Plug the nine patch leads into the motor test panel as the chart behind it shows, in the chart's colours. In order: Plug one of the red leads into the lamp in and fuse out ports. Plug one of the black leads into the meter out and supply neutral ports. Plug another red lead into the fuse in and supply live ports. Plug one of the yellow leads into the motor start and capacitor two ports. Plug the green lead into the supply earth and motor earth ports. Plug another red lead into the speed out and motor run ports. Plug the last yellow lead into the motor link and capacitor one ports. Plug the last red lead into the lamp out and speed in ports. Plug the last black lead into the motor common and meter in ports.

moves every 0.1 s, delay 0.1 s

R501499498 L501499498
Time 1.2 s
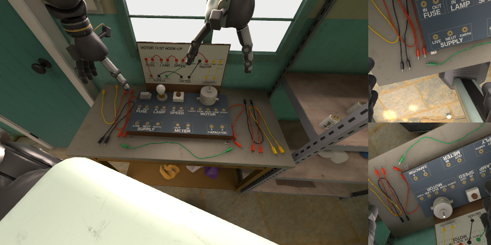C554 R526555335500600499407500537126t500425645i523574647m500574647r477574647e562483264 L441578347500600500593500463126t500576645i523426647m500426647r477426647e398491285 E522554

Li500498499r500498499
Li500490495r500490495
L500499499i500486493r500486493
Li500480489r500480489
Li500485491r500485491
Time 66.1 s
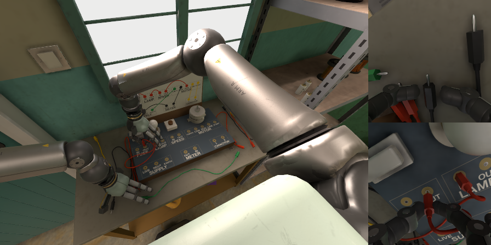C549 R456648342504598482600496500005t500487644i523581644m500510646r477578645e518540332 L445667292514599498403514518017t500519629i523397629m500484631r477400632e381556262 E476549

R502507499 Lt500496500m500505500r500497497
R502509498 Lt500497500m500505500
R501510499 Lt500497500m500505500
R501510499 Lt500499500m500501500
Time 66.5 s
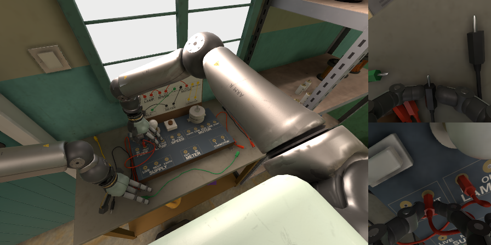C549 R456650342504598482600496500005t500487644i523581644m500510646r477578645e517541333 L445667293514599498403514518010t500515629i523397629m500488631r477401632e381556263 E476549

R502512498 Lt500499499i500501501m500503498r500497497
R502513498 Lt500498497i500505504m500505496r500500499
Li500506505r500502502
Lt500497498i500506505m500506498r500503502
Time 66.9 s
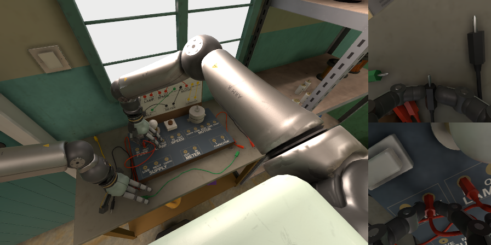C549 R456651343504598482600496500005t500488643i523581644m500510646r477578645e516543333 L445667293514599498403514518008t500515629i523400631m500489630r477403634e381556263 E476549

Lt500496499i500506505m500506498r500503502
Lt500496499i500506505r500504503
Li500507505r500507504
L501498500i500506504m500506497r500507504
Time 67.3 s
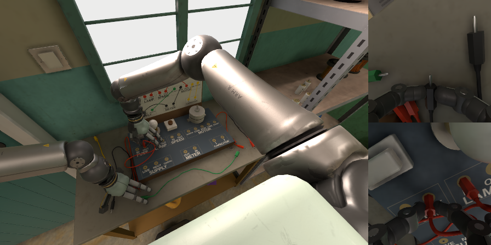C549 R456651343504598482600496500005t500488643i523581644m500510646r477578645e516543333 L445667293514599498403514518007t500515629i523408638m500489631r477408638e381556263 E476549

L501495500r500506503
L501493501i500504503r500507504
L500492501i500504503r500507504
L500490500
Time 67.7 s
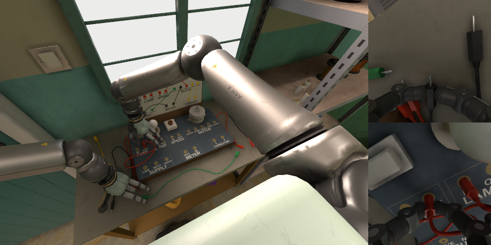C549 R456651343504598482600496500005t500488643i523581644m500510646r477578645e516542333 L445665293514599498403514518007t500514629i523412641m500490631r477416642e381555263 E476549

L500489499i500499499r500504502
L501490500
hold
hold
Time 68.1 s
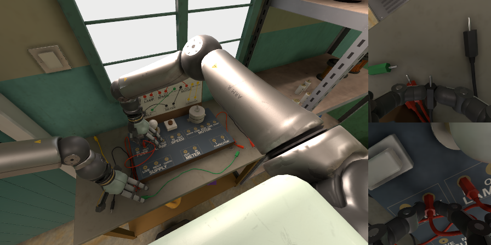C549 R456651343504598482600496500005t500488643i523581644m500510646r477578645e516542333 L445661293514599498403514518007t500514629i523415643m500490631r477421645e380553262 E476549

hold
hold
hold
L501500501
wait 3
R502505499t500514494m500477489 L500490501t500493496i500493495m500512493r500497498
R502502499t500500499m500499500 L499480502500501500500t500487492m500520486r500496498
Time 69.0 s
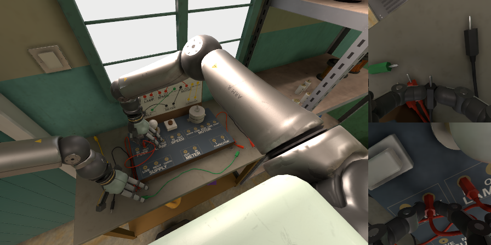C549 R456651343504598482600496500005t500488643i523581644m500510646r477578645e516542333 L445661293514599498403514518007t500514629i523416643m500490631r477421645e380553263 E476549

R502501499t500499500m500499500 L499476504502505496500m500521485r500497498
Rm500499500 L499477505505511492500t500486491m500522484
Rt500500499m500500499 L498477507507513490500t500486491m500523483r500501500
R502499498t500499500m500501500 L497476509508513489500t500485491i500495497m500524483r500501501e485492473
